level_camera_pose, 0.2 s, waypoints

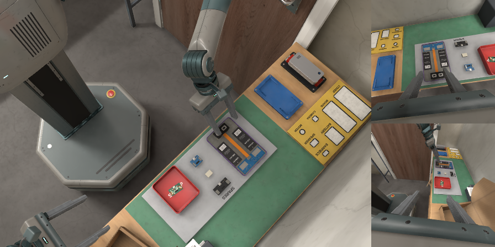R -243 978 50, 57 67 48, 64 0 -77, 90. L 127 1105 343, 37 85 -37, -72 0 -70, 66. Base. Camera 1179, 0 96 29, 100 0 0
R439745263557567548564500423090 L532776336537585463428500430066 B500500500

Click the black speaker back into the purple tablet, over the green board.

R439744263 L537765345536585463428500430066
